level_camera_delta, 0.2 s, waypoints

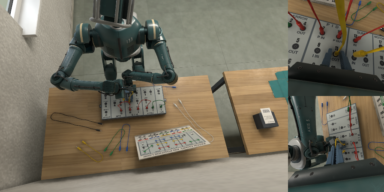R -68 977 386, 38 89 25, 16 21 -97, 3. L -61 1184 392, 6 78 -62, -99 -1 -10, 26. Base. Camera 1243, 4 94 34, 100 -4 0

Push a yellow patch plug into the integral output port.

R500500500500500500503 L500499501500500500504 B500500500
